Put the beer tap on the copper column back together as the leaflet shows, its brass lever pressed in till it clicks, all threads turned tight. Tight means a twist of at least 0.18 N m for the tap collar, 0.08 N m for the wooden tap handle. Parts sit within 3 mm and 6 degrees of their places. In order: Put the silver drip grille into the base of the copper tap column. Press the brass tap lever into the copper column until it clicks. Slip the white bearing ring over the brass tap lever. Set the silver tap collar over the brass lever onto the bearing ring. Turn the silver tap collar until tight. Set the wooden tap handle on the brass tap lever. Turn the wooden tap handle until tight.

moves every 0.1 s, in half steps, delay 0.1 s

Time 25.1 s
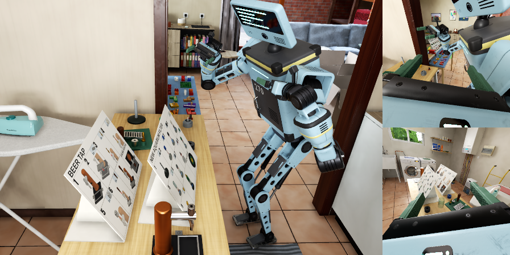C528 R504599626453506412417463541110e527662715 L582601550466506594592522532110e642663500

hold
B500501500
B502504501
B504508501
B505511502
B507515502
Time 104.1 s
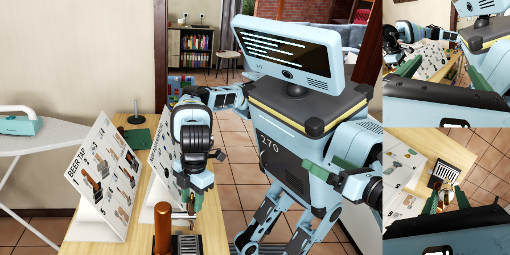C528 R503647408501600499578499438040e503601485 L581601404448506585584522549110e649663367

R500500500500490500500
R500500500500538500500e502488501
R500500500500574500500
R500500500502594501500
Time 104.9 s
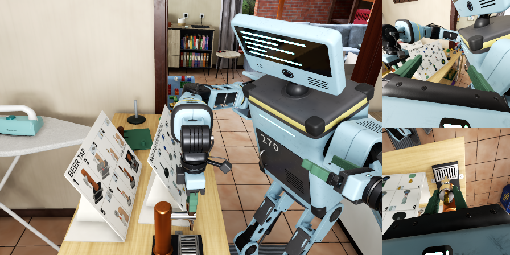C528 R504647408500600499484499401031e503599485 L582601404448506585584522549110e649663367

R499500502502602501500
R499500502502602501500
R499500502502602499500
R499500502502602499500
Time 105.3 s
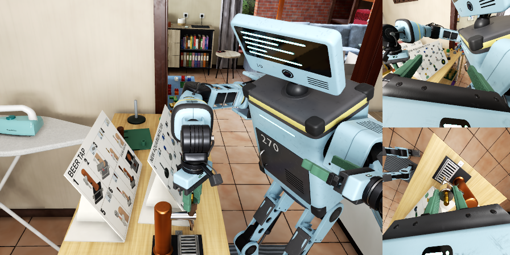C528 R504647408500600498425499433031e504598485 L582601404448506585584522549110e649663367

R499500502502602499500
R499500502502602499500
R499500504502602499500
R499500504502602499500
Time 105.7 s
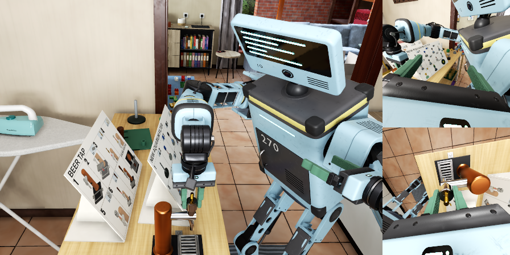C528 R503647407499600499401500514031e504596485 L582601404448506585584522549110e649663367

R501500504501604498500
R501500502501604498500e504486499
R501502502501602498500
R501502502501602498500
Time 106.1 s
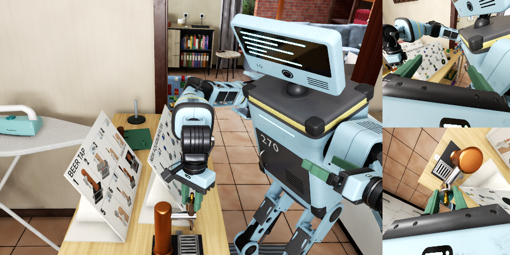C528 R503647408499600499433500574031e505594485 L581601404448506585584521549110e649663367

R501502502501602498500
R501502502501602498500
R501502502501600498500
R501502502501600498500
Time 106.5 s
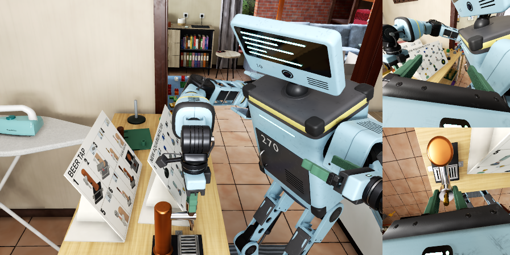C528 R503647408499600499513501599031e506592485 L581601404448506585584522549110e649663367

R501502502501602498500
R501502502501602498500
R502502501499596498500
R502502501499586498500
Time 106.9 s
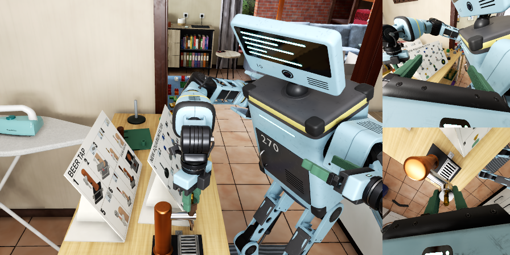C528 R503647408500600499571501570032e507590485 L582601404448506585584522549110e649663367

R500502500501574498500
R500502500500560500500
R500502500500542500500
R499500502501526498500
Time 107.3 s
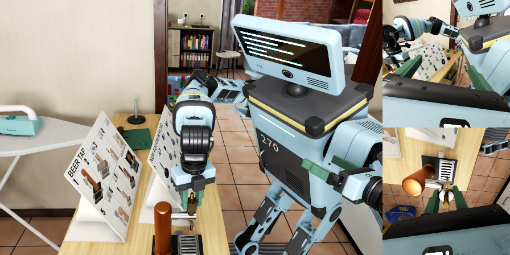C528 R503647408500600499595500532032e507588485 L582601404448506585584522549110e649663367

R500500500500516500500
R500500500500510500500e505490497
Re505494497
hold
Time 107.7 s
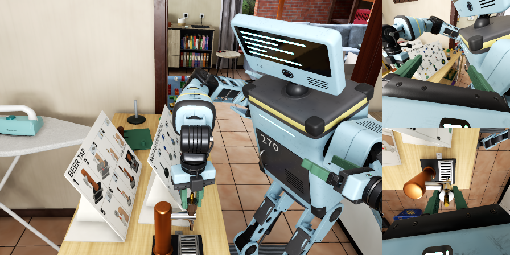C528 R503647408500600499596500528032e508587485 L581601404448506585584522549110e649663367

hold
hold
R500500500500502500518
hold
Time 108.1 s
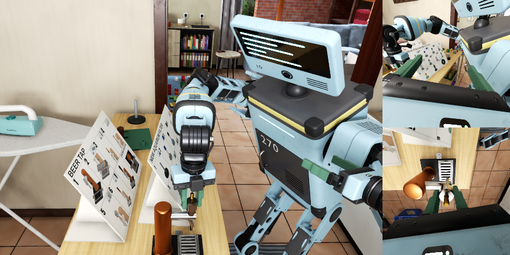C528 R503647408500600499596500527045e507587485 L581601404448506585584522549110e649663366

hold
hold
hold
hold
R500478500
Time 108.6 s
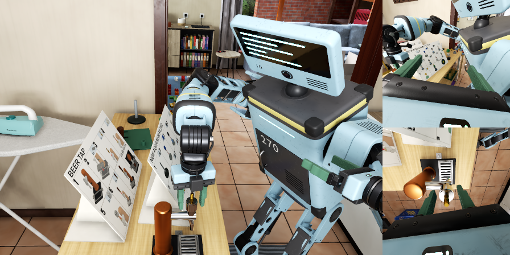C528 R503647408500600499596500527050e507587485 L581601404448506585584522549110e649663366

R499452502
R492426512
R484416529502496501503
R471422552502492501500
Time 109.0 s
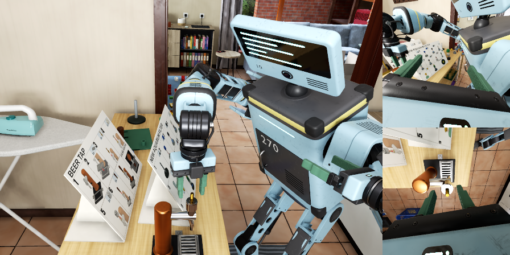C528 R502633411500600499596500528050e508581488 L582601404448506585584522549110e649663366

R459440574501488498500
R453454589501484498500
R451462592500484500503
R451472592500484500500
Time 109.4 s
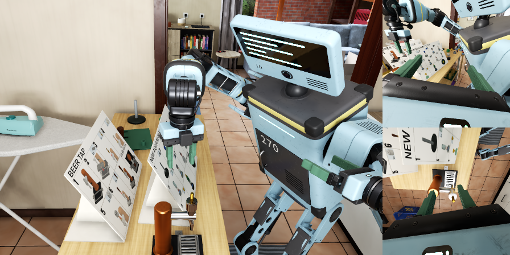C528 R492621429500600499592500538053e500574506 L581601404448506585584522549110e649663367

R451480594502484501500
R451486594502484501500
R450488596501484498500
R450492596501484498500
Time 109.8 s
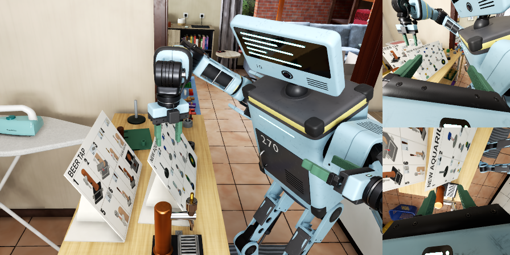C528 R481618450500600499587500549053e493573526 L582601404448506585584522550110e649663367

R450494596500486500500
R450498596502486501500e491508585
R448504596502484501500e495510579
R449510594500484500500
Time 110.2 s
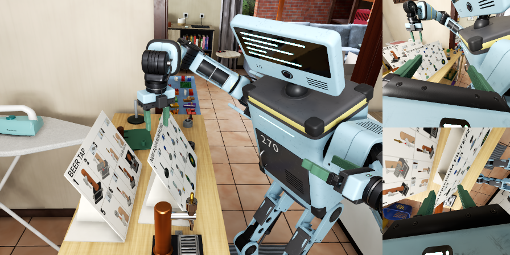C528 R470617471500600499581501559053e491575545 L582601404448506585584522549110e649663367

R449516594501484498500
R449520594502484499500
R448526591502486501500
R450530590500486500500
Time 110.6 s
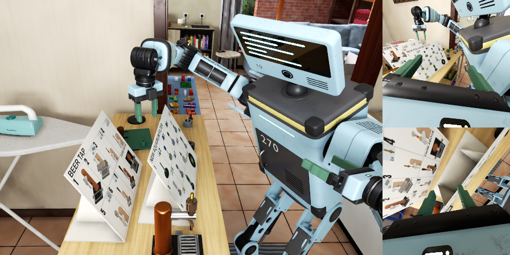C528 R458622492500600500573500568053e490582561 L581601404448506585584522550110e649663367

R450534590500484500500
R449540587500484500500e510528555
R450544584500484500500
R450546582499484502500
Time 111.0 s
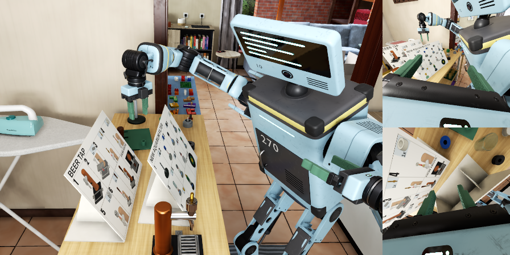C528 R447630512501600499564500577053e492589573 L581601404448506585584522550110e649663367

R450550582502486501500
R448552581502486501500
R448552581499484502500
R451554580499486502500
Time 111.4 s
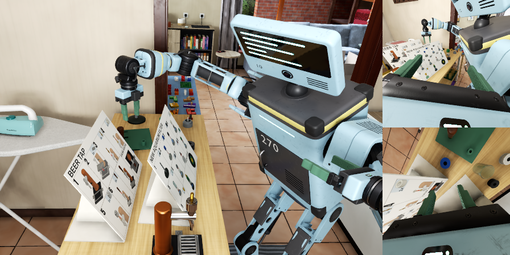C528 R435643532500600499553500585053e493597581 L581601404448506585584522550110e649663367

R451554580500488500500e504518514
R449554577
R449554573
R453556566
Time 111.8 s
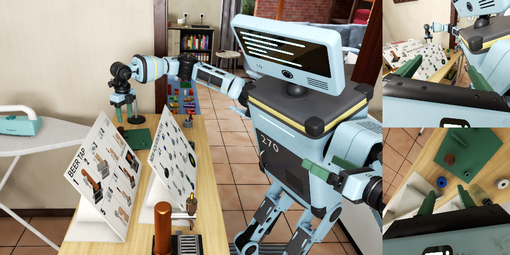C528 R425654547501600500550500587053e493601582 L582601404448506585584522550110e649663367

R458552555
R472542534
R486532515
R495516505
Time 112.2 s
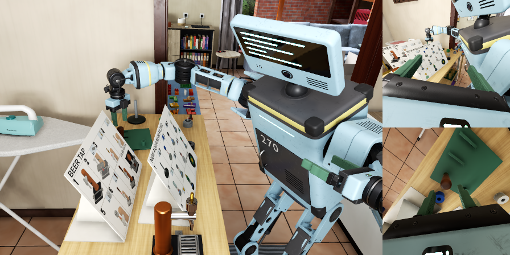C528 R418664556501600500550500587053e491605580 L581601404448506585584522550110e649663367

hold
R500500500
hold
R500504500
R501520498499500502500
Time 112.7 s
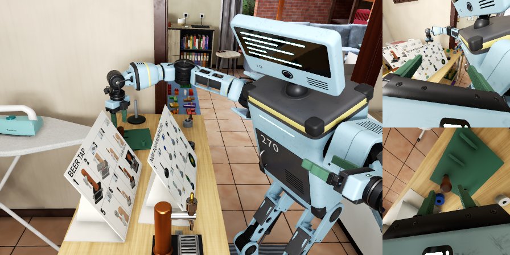C528 R418665556500600500550500587053e491606580 L581601404448506585584522549110e649663367

R501538498
R500550500501500502500
R501554498
R502546499
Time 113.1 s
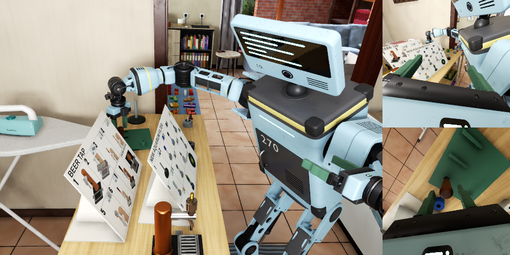C528 R418675556499600501550500587053e491609581 L581601404448506585584522549110e649663367

R500534500
R500520500
hold
hold
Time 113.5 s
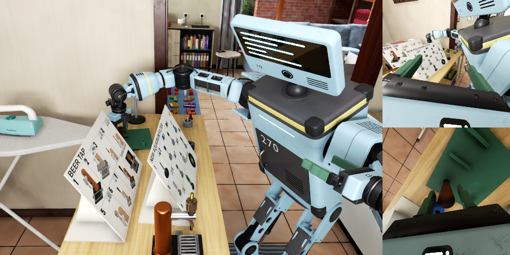C528 R418680555499600501550500587053e491611580 L581601404448506585584522549110e649663367

R499498502500500500473
hold
R500500500
hold
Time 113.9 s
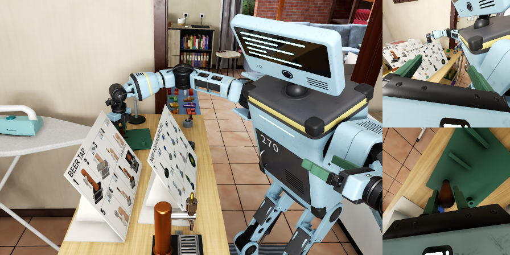C528 R418679556499600501550500587031e491611580 L581601404448506585584522549110e649663367

hold
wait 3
R500482500
R501460498
R505446497500498500500
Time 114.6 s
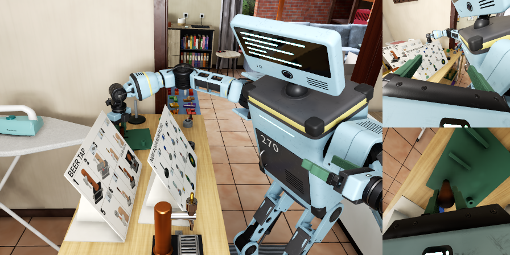C528 R418677556499600501550500587031e491610581 L581601404448506585584522549110e649663367

R508438494500492500500
R513430491500482500500e509472511
R517424490500472500500e509468511
R518418488500466500500
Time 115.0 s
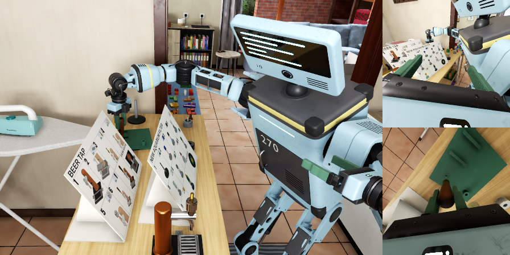C528 R421663554498600500541500591031e493604583 L581601404448506585584522549110e649663367

R519416484501464498500
R522420479501464498500
R526422474500464500500
R527424470500464500500
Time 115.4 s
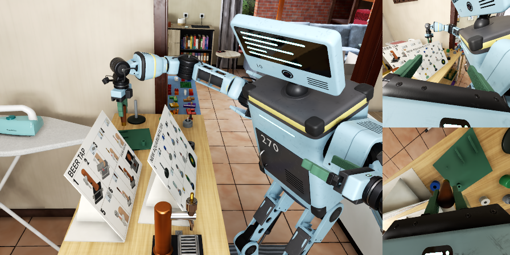C528 R425644550498600500515500599031e495599584 L581601404448506585584522549110e649663367

R528426466501464498500
R532428461501464498500
R532432459500466500500e501468488
R533432457500466500500e504466487
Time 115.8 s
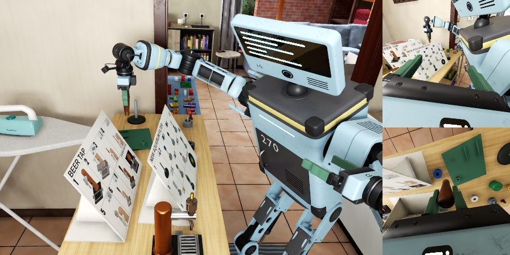C528 R433626541498600500484500599031e495593582 L581601404448506585584522549110e649663367

R533434457501466498500
R530440459501466498500
R527448462500470500500
R520462472500478500500
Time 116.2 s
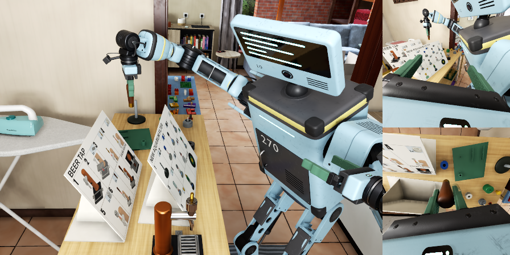C528 R439614533499600500462499593031e495587578 L581601404448506585584522549110e649663367

R515476483500488500500
R507488491500494500500
hold
hold
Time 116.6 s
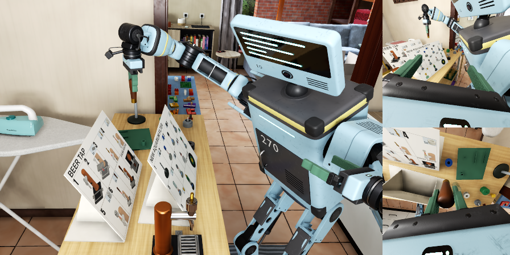C528 R442610530498600500454499589031e495585577 L581601404448506585584522549110e649663367

hold
B500500505
B500500519
B500500533
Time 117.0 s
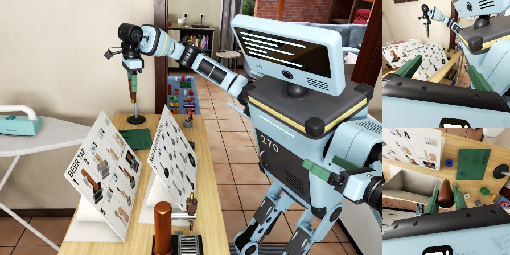C528 R440610524498600500451499587031e493585574 L585601404445506583582522553110e652663368

B500500537
B500500529
hold
hold
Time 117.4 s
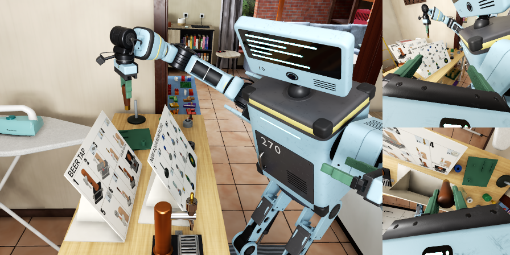C528 R438610512498600500445499584031e486585564 L591601402439506579578522558110e662663372

hold
hold
hold
R512498480500492500500
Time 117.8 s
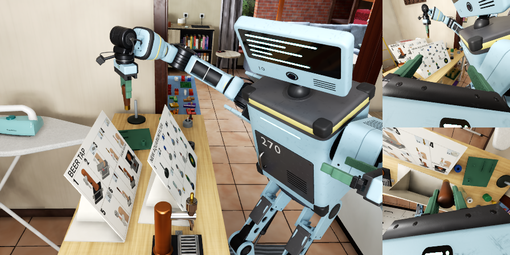C528 R439610512498600500445499583031e487585565 L591601402440506580579522558110e662663372

R526494458500482500500
R540490432500474500500
R549488414500466500500
R553490407501462498500
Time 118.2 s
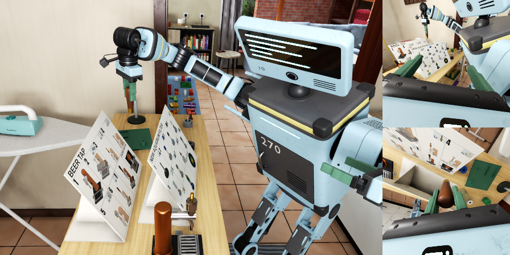C528 R448608496498600500428499569031e485583559 L591601402440506580579522558110e662663372

R555492407501462498500e496478447
R555492407500462500500e498476441
R555490407498462499500e498482439
R555492407499462498500e500484434
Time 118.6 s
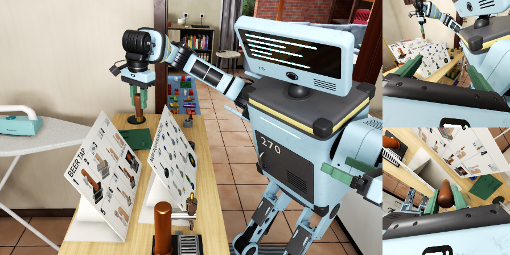C528 R460606476499600500411499545031e485579546 L591601402440506580579522558110e662663372

R553492407501462498500
R553494407500464500500
R555496405500462500500
R555496407500462500500
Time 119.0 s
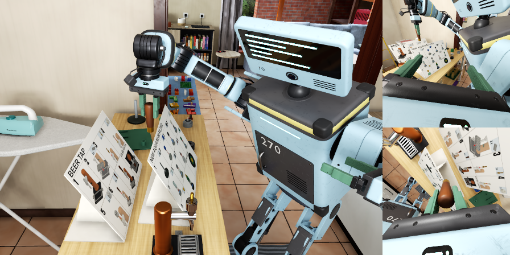C528 R471605457499600500402499521031e486576529 L591601402440506580579522558110e662663372

R555498405498462499500
R555500407498462499500e524492415
R555504407500462500500e532492415
R557508408500462500500
